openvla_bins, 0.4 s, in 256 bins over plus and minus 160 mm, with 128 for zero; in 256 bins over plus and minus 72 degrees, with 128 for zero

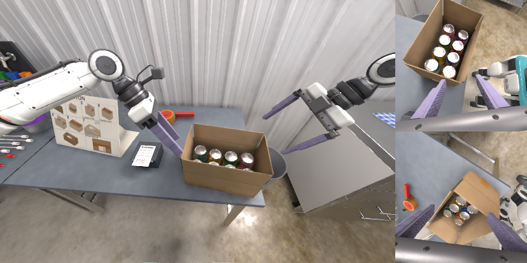R 272 5 456, -49 50 71, 23 86 -45, 128. L -69 37 425, 49 70 52, 23 47 -85, 72. Base. Head 0 46. Camera 1364, 0 -70 -72

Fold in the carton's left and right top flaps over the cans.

131 123 133 128 128 128 255 129 128 128 128 128 128 143 128 128 128 128 128
